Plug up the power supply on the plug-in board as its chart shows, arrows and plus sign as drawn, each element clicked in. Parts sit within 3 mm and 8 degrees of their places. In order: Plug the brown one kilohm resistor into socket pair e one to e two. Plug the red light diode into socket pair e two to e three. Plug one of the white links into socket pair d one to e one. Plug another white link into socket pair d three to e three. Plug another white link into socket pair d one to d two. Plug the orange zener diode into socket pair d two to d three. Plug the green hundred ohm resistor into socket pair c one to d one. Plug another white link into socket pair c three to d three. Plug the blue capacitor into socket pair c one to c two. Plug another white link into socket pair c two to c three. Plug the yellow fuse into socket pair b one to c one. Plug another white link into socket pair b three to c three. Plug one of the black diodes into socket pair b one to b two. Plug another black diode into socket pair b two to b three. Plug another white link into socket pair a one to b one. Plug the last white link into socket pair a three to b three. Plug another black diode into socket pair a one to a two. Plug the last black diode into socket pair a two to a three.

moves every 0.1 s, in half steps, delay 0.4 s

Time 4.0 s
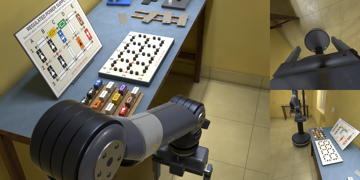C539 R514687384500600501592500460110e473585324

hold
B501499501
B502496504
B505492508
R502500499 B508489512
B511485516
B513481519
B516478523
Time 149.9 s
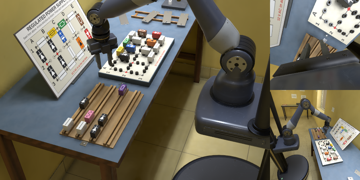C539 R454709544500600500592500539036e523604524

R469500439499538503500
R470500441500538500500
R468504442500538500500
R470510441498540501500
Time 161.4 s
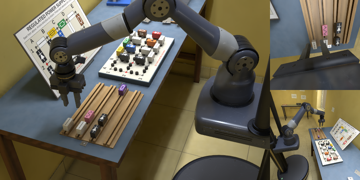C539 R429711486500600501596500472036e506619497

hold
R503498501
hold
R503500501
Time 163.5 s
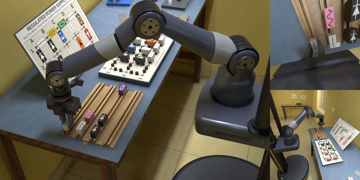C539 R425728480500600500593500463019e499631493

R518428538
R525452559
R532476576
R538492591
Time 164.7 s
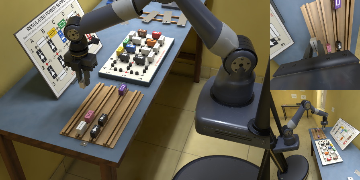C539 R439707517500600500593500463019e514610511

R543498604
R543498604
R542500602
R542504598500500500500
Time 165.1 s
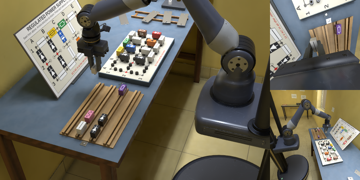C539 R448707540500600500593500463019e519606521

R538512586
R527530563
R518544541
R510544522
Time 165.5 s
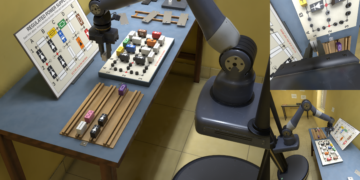C539 R457707562499600500593501463019e523606531

R504530507
R503516501
hold
hold
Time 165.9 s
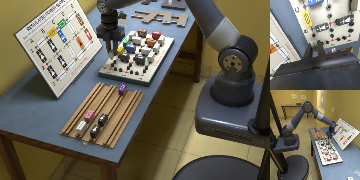C539 R461713574500600500593500463019e524609539

hold
R501506497
R501514497
R501522497
R502522499
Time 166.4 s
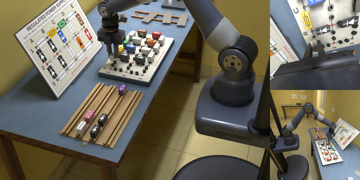C539 R462718575500600500593500463019e522611540

R502528499
R502530499
R502526499
R502524499
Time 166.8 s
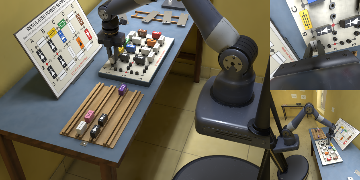C539 R462721575500600500593500463019e521612540

R503510501
R503494501
R503492501
hold
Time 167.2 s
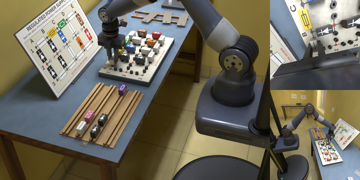C539 R462723575500600501593501463019e520613541

R502490499
hold
R502490499500500500510
hold
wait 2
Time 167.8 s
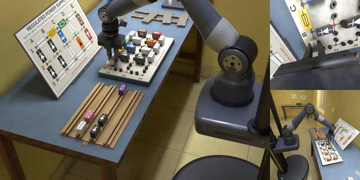C539 R462723575500600501593500463019e520613541

R503500501497500499507
R503488501
R502474499500500500500
R499454489
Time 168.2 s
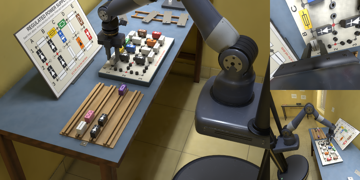C539 R462721575500600501593501463029e521612540

R497444479
R492452456
R486470432
R478486410
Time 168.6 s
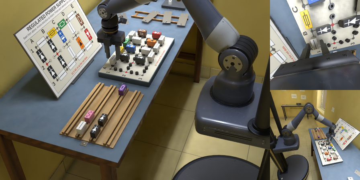C539 R462718575500600500593500463036e522611540

R476496397
R474500389
R475500391
R475498391
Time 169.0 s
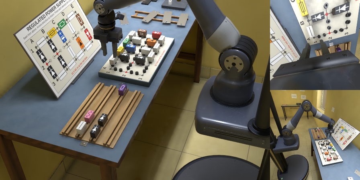C539 R459709564500600500593500463036e524606534

R476498393
R476500393
R476500393
R476498393
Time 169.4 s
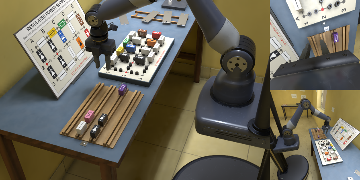C539 R453709540500600500593500463036e522605523

R473498392
R473498392
R476500393
R476504393
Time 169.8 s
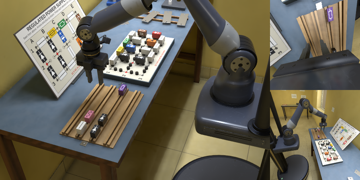C539 R448710516500600500593500463036e519605513

R476512397
R480526417
R486540441
R493538470
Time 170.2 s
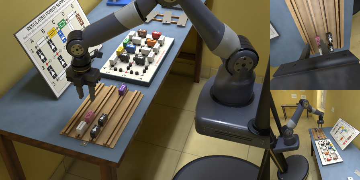C539 R442710492500600500593500463036e516608502

R498528488
R502514499
hold
R503498501
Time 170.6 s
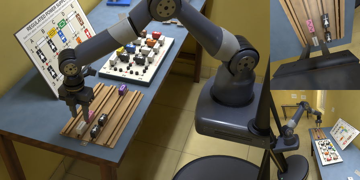C539 R438717476501600500593500463036e510615493

R503498501501500502500
hold
hold
R501514502
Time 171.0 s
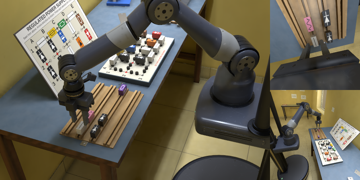C539 R437720475500600500593500463036e508618492

R501532502500500500492
R503540501
R503534501
R503522501
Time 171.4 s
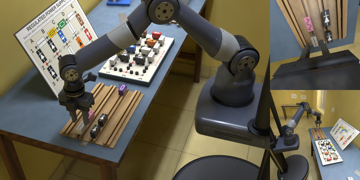C539 R437720475500600500593500463036e509617491

hold
hold
R503498501500500500482
hold
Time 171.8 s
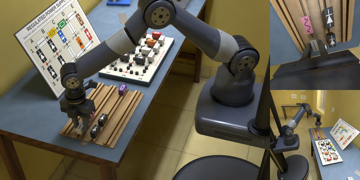C539 R438727475500600500593500463028e506621491

hold
hold
R501496502
R501486502
R503470501
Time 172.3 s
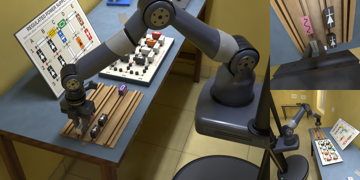C539 R438728475500600500593500463020e506621491

R504444503
R507422508
R516418521
R526428536
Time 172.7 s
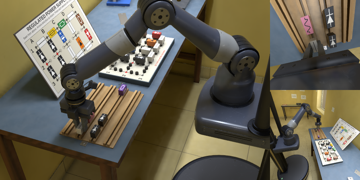C539 R437727475500600500593500463019e506621491

R541454555
R552478570
R558494582
R565498590
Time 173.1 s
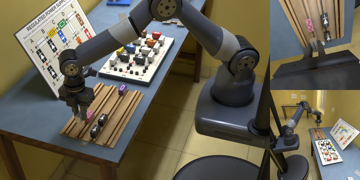C539 R438715476500600500593500463019e512614493

R568498595
R568498595
R568498595
R567498593
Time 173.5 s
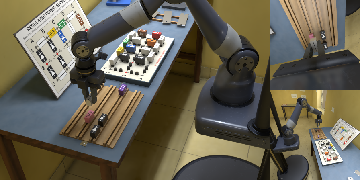C539 R449707491500600500593500463019e521604500

R567498593
R567500593
R567500593
R567498593
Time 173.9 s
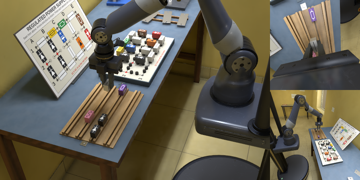C539 R461707509500600500593500463019e531597509

R566498592499500498500
R566500592
R561504587
R556512577
